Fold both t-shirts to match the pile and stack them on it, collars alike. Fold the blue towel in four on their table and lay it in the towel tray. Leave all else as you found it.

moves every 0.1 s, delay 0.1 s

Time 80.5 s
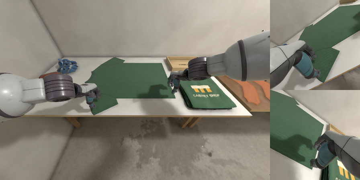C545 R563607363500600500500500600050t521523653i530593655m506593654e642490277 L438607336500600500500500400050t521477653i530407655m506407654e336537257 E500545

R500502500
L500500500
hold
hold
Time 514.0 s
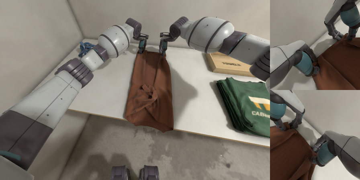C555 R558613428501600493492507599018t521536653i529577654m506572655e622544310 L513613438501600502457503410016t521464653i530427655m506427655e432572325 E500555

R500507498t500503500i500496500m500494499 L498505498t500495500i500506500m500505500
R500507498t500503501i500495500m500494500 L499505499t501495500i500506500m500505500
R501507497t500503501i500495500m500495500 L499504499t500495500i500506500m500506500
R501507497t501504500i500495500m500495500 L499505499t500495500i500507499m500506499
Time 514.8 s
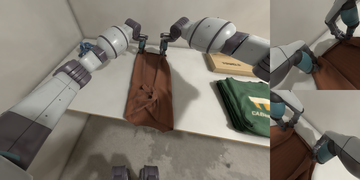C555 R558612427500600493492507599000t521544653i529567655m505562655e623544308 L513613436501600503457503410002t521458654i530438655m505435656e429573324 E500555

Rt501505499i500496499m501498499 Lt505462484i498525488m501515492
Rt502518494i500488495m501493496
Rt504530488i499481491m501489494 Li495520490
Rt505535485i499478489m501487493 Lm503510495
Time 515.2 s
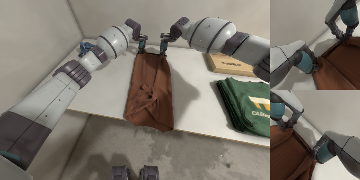C555 R559613426500600493492507599000t521546653i530563655m505561655e623544308 L513613436501600502457503410000t520456653i531440654m503439654e429573324 E500555

Lt506464485m504511495
hold
Rt505534485i500478489m503490494 Lm502512494
hold
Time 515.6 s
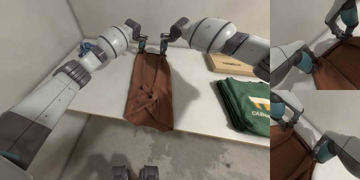C555 R558613426500600493492507599000t521547653i529564654m504559654e623544308 L512613436501600502457503410000t520455653i531440654m507438655e429573324 E500555

Ri500477489
Lt506464485
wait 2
R501505500 L499502501
R501501499501500500500e503495499 L499498500
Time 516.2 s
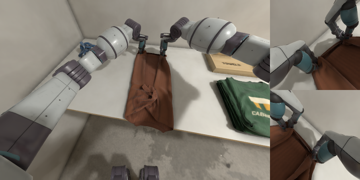C555 R558612426500600493492507599000t521547653i529564655m504559654e623544308 L512613436501600502457503410000t520455653i531440654m503440654e429573324 E500555

R500495497502500500500e507495495 L498492498
R500487494503500500500e509494494 L498485496
R499479491504500500500e511492493 L498477492501500500500
R499472488504500500500 L499473488501500499500e486492500
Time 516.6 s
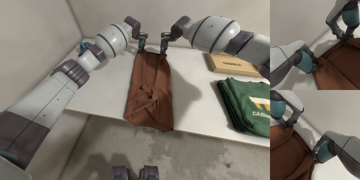C555 R558608424500600497492503600000t521547653i529564655m504559654e627541305 L512607434501600503457503410000t520455653i531440654m503440654e426572323 E500555

R499472485504500500500 L498472485502500499500
R499473484504500501500 L497473484502500499500
R499475483503500501500 L498475483
R499474482503500500500 L497475482501500499500
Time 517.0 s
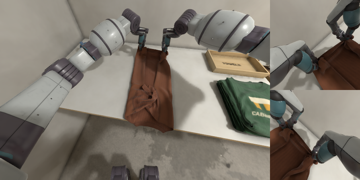C555 R558597418500600503492497600000t521547653i529564655m504559654e633538300 L511596428503600506457507410000t520455653i531440654m503440654e420570323 E500555

R498475480503500500500 L498475480501500499500
R498476478503500500500 L496477479502500499500
R498478477502500501500e514489487 L497478478
R498479477503500500500 L496479477501500499500e483496496
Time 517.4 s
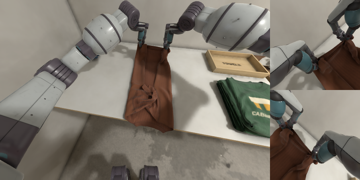C555 R557586409499600508492492599000t521547653i529564655m504559654e639534295 L510586419504599509457510410000t520455653i531440654m503440654e413569321 E500555

R497480476503500500500 L497480476501500499500e484496496
R497481474503500500500 L496481475502500499500e484497495
R497484473502500500500 L496484473502500499500e484501494
R498484473502500500500 L496484473e485500494
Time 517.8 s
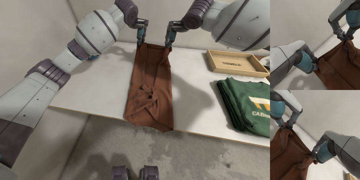C555 R555578399500599513493487599000t521547653i529564655m504559654e645531289 L509578409506599513457514411000t520455653i531440654m503440654e406569319 E500555

R497486472502500501500 L496486473501500499500e486500494
R497487473502500501500 L496487474501500499500
R497489476502500500500 L496489477501500499500
R497492481 L497491480
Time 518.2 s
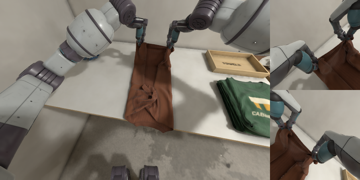C555 R554573388499599517493483598000t521547653i529564655m504559654e649530283 L507573398508599515458517411000t520455653i531440654m503440654e400570316 E500555

R498496487500500500500 L497496487500500500500
R499498492500500500500 L499498492
hold
R500500499
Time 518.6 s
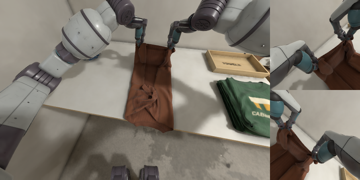C555 R553572384499598517493483598000t521547653i529564655m504559654e650530281 L507571394508598516458517411000t520455653i531440654m503440654e398570315 E500555

L500500500500500500500
hold
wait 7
B494501500
B482503500
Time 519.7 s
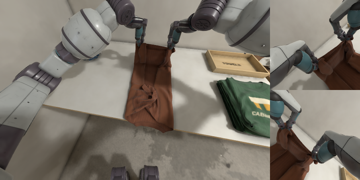C555 R553572384499599517493483598000t521547653i529564655m504559654e650529281 L507571394508598515458517411000t520455653i531440654m503440654e398570314 E500555

B468505501
B455507501
B445509502
B439510502
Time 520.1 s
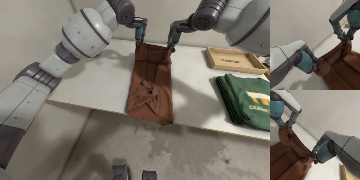C555 R553572384499599517493483598000t521547653i529564655m504559654e650529278 L507571394508599515458517411000t520455653i531440654m503440654e398570311 E500555

B436510502
B437510501
B441509501
B448508501
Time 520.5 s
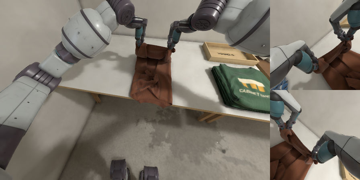C555 R553571384499599517493483598000t521547653i529564655m504559654e650530279 L507571394508598516458517411000t520455653i531440654m503440654e398570312 E500555

B458507501
B470505501
B485503501
hold
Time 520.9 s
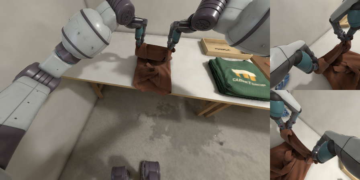C555 R554571384499598517493483598000t521547653i529564655m504559654e651530282 L507571394508598516458518411000t520455653i531440654m503440654e398570316 E500555

hold
hold
hold
hold
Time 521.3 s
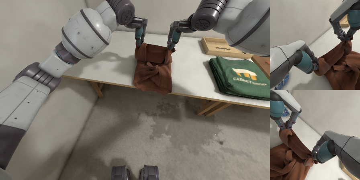C555 R553572384499599517493483598000t521547653i529564655m504559654e650529280 L507572394508599515458517411000t520455653i531440654m503440654e398570314 E500555

hold
hold
hold
hold
